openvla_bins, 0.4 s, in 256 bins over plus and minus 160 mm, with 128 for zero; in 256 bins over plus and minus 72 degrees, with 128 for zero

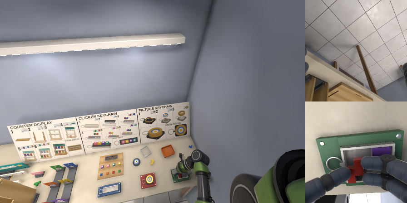R 182 482 807, -4 73 68, 98 -9 15, 13, tips 0 -15 129, 12 14 131, -12 15 131. L -583 648 443, -33 72 61, -49 42 -76, 126, tips 0 75 145, 12 -74 147, -12 -74 147. Base. Camera 1751, 0 -72 -69

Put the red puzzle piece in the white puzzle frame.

129 128 128 128 128 128 34 128 123 129 128 131 129 128 131 129 128 128 128 128 128 128 255 128 128 128 128 128 128 128 128 128 128 128 128
